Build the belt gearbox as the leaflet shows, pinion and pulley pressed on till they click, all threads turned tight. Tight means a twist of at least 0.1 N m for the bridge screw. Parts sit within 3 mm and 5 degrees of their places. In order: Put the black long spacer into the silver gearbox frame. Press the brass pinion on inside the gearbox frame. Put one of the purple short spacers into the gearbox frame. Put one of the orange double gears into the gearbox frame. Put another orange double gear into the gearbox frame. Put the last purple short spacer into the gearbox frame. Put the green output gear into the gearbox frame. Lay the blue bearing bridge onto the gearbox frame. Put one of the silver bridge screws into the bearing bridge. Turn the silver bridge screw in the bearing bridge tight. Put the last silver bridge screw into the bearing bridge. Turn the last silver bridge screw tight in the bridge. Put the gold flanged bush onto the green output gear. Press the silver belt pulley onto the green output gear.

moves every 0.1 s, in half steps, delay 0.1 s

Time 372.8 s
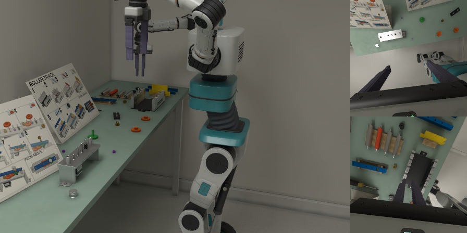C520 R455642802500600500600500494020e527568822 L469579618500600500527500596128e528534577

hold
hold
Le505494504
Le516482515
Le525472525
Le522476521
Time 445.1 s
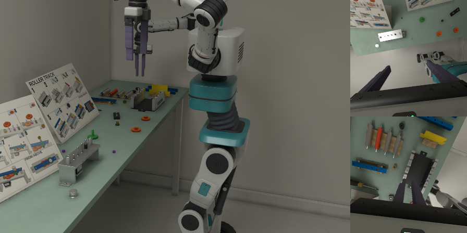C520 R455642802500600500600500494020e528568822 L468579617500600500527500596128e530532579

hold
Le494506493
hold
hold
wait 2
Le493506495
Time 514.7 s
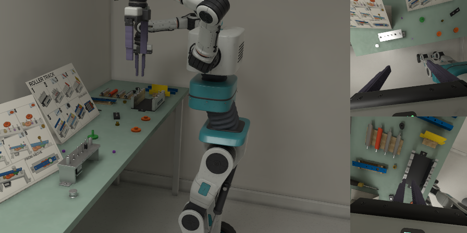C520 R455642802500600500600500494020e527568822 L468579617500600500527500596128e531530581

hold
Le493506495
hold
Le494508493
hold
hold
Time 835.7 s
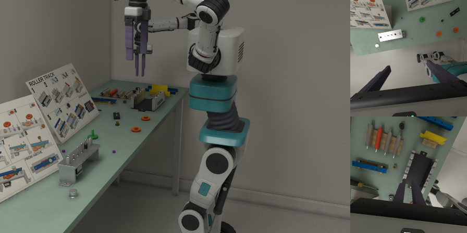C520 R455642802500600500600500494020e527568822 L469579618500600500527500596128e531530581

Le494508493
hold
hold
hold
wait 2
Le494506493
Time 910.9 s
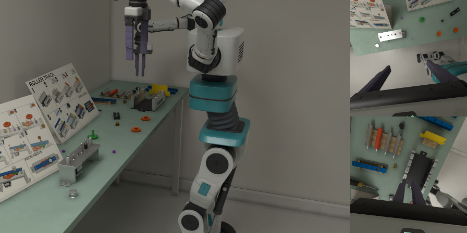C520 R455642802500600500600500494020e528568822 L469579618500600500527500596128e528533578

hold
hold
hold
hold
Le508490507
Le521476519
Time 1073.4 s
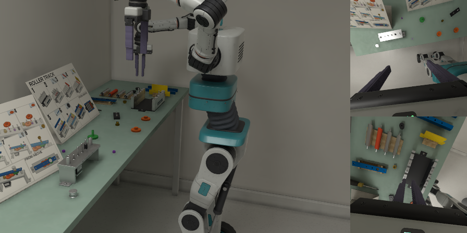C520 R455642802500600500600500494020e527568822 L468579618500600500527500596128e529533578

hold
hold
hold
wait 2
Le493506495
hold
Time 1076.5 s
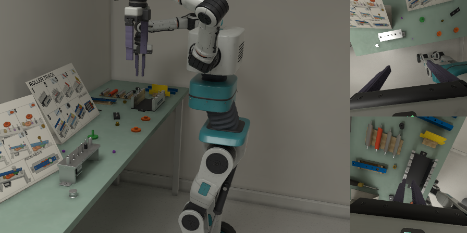C520 R455642802500600500600500494020e527568822 L469579618500600500527500596128e531531580

hold
Le494508493
hold
hold
hold
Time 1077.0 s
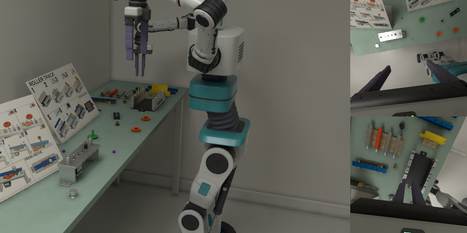C520 R455642802500600500600500494020e528568822 L468579618500600500527500596128e529533579

hold
Le495504496
hold
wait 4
Le493508495
hold
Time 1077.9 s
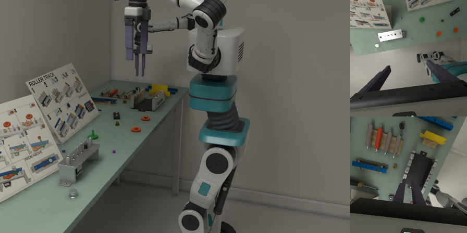C520 R455642802500600500600500494020e527568822 L469579618500600500527500596128e529533578

hold
hold
hold
hold
Le510488508
Le522474521
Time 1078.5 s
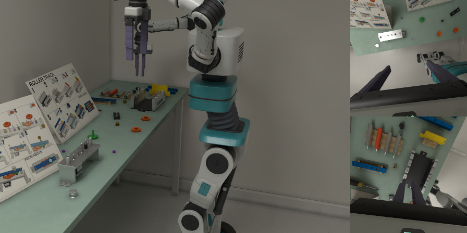C520 R455642802500600500600500494020e528568822 L468579618500600500527500596128e528534577

Le525472525
hold
hold
hold
hold
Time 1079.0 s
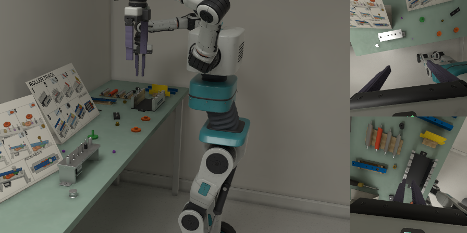C520 R455642802500600500600500494020e528568822 L468579617500600500527500596128e532530581

hold
Le496506494
hold
hold
hold
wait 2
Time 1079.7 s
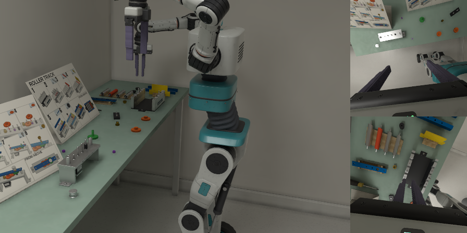C520 R455642802500600500600500494020e527568822 L469579618500600500527500596128e531530580

Le492508493
hold
hold
hold
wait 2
Le492508493
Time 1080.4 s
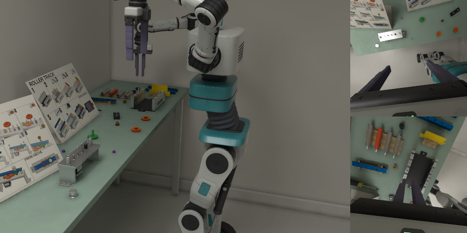C520 R455642802500600500600500494020e527568822 L469579618500600500527500596128e530531580

hold
hold
hold
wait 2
Le493508495
hold
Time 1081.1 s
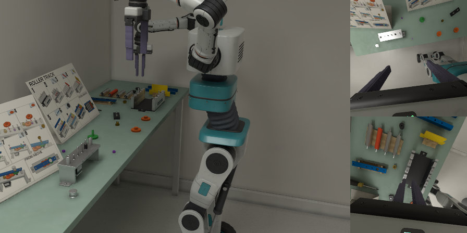C520 R455642802500600500600500494020e527568822 L469579618500600500527500596128e529532579

hold
hold
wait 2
Le495506496
hold
hold
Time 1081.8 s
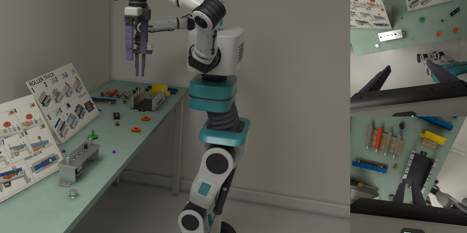C520 R455642802500600500600500494020e528568822 L469579618500600500527500596128e528534578

hold
hold
Le514482514
Le527468525
Le524474522
hold
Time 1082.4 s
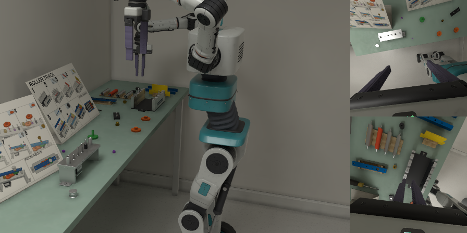C520 R455642802500600500600500494020e527568822 L468579617500600500527500596128e531531580

hold
hold
hold
Le494506493
hold
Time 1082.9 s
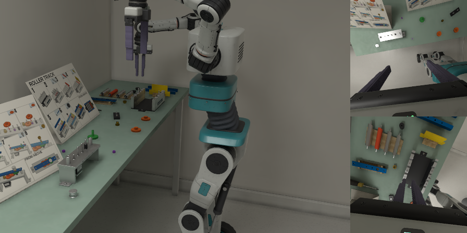C520 R455642802500600500600500494020e527568822 L469579618500600500527500596128e532529581

hold
hold
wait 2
Le494508493
hold
hold
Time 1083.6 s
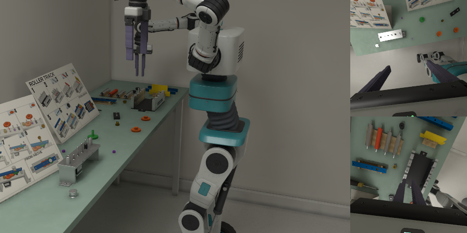C520 R455642802500600500600500494020e527568822 L469579618500600500527500596128e531531580

hold
hold
Le493506495
hold
Le494508493
hold
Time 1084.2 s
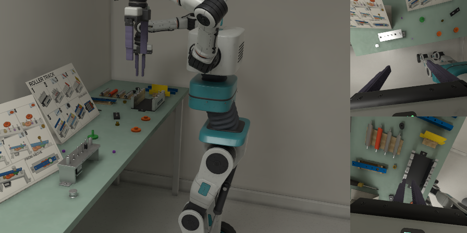C520 R455642802500600500600500494020e528568822 L468579617500600500527500596128e530532579

hold
hold
hold
Le495506496
hold
hold
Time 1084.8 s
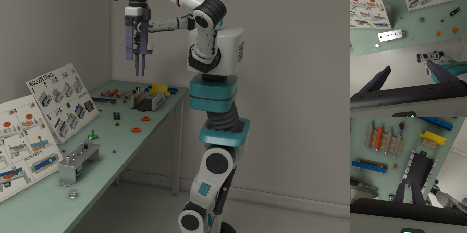C520 R455643802500600500600500494020e528568822 L469579618500600500527500596128e529533578

hold
hold
hold
Le493506495
hold
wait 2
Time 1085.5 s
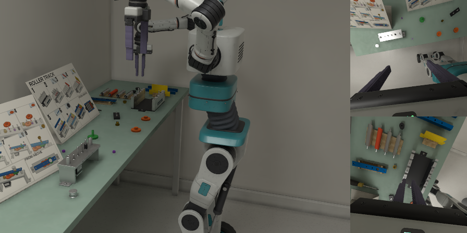C520 R455642802500600500600500494020e528568822 L468579618500600500527500596128e528534577

hold
Le514484514
Le527470525
Le524472522
hold
hold
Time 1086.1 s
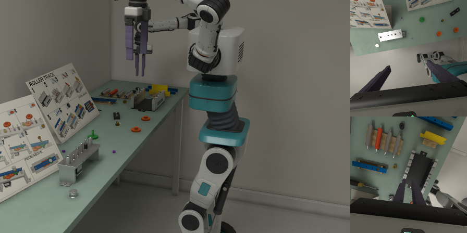C520 R455642802500600500600500494020e527568822 L469578618500600500527500596128e532530581

hold
hold
hold
hold
Le495506496
hold
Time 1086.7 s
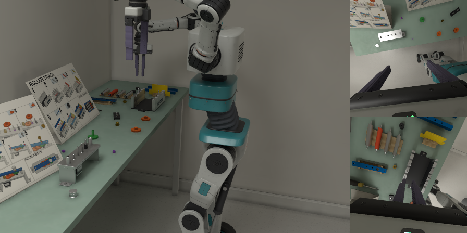C520 R455642802500600500600500494020e527568822 L469579618500600500527500596128e532529581

hold
hold
hold
Le495506496
hold
Le492508493
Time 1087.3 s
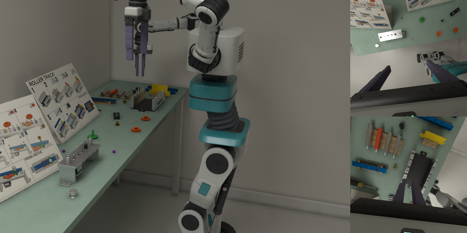C520 R455643802500600500600500494020e528568822 L469579618500600500527500596128e531531580

hold
hold
hold
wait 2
Le495506496
hold
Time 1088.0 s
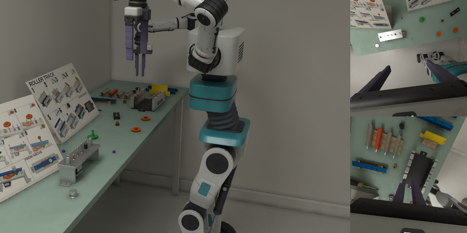C520 R455642802500600500600500494020e528568822 L469579618500600500527500596128e530532579

hold
hold
hold
Le495504496
hold
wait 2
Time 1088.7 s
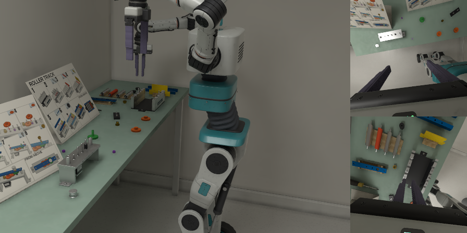C520 R455642802500600500600500494020e528568822 L468579617500600500527500596128e529533578

Le495506496
hold
hold
Le495504496
hold
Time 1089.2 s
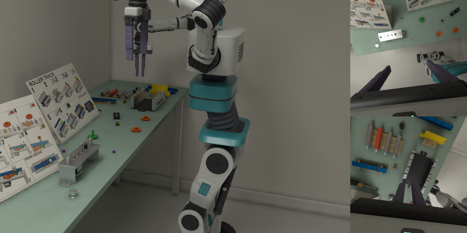C520 R455642802500600500600500494020e527568822 L469579617500600500527500596128e528534578

hold
hold
hold
Le513484511
Le525470525
Le525472525
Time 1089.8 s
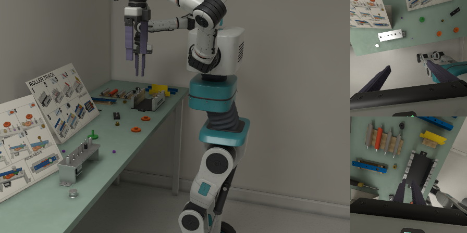C520 R455642802500600500600500494020e527568822 L468579617500600500527500596128e529533578

hold
hold
hold
hold
hold
Le494508493
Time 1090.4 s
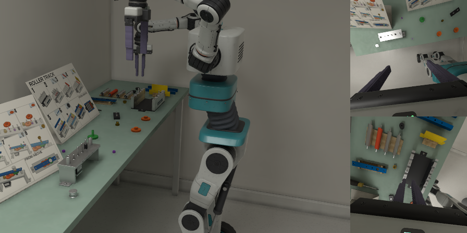C520 R455642802500600500600500494020e527568822 L468579617500600500527500596128e532529581

hold
hold
hold
hold
hold
Le494506493
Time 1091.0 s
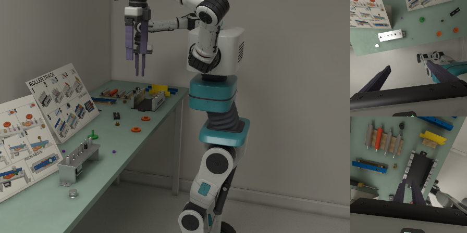C520 R455642802500600500600500494020e528568822 L468579618500600500527500596128e531530580

hold
hold
hold
hold
Le495506496
hold
